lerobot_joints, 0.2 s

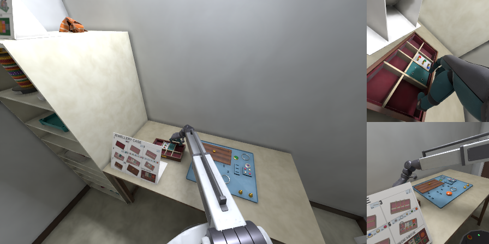R joints 4 76 221 37 -59 -75, 785 56 75, 3 0 -100, 56 83 2, 36, tips 16 9 115, 16 84 114, 7 37 87, -8 32 78, -18 32 70. Torso joints 703. Base. Camera 38 152 934, 76 -17 -63, -22 -98 0
{"j1.pos": 3.8, "j2.pos": 76.0, "j3.pos": 221.2, "j4.pos": 37.2, "j5.pos": -59.5, "j6.pos": -75.3, "grip.pos": 39, "thumb_x.pos": 15.6, "thumb_y.pos": 9.1, "thumb_z.pos": 115.2, "index_x.pos": 15.5, "index_y.pos": 84.3, "index_z.pos": 114.3, "middle_x.pos": 6.6, "middle_y.pos": 36.8, "middle_z.pos": 86.6, "ring_x.pos": -8.4, "ring_y.pos": 31.9, "ring_z.pos": 78.3, "little_x.pos": -18.1, "little_y.pos": 32.1, "little_z.pos": 70.2, "t1.pos": 703.1, "forward.pos": 0.0, "left.pos": 0.0, "turn_left.pos": 0.0}

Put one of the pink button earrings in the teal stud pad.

{"j1.pos": 7.6, "j2.pos": 75.4, "j3.pos": 191.1, "j4.pos": 36.9, "j5.pos": -59.8, "j6.pos": -75.9, "grip.pos": 27, "thumb_x.pos": 16.6, "thumb_y.pos": 18.1, "thumb_z.pos": 106.2, "index_x.pos": 16.5, "index_y.pos": 74.3, "index_z.pos": 105.3, "middle_x.pos": 6.6, "middle_y.pos": 36.8, "middle_z.pos": 86.6, "ring_x.pos": -8.4, "ring_y.pos": 31.8, "ring_z.pos": 78.0, "little_x.pos": -17.8, "little_y.pos": 32.2, "little_z.pos": 70.2, "t1.pos": 703.1, "forward.pos": 0.0, "left.pos": -0.2, "turn_left.pos": 0.0}
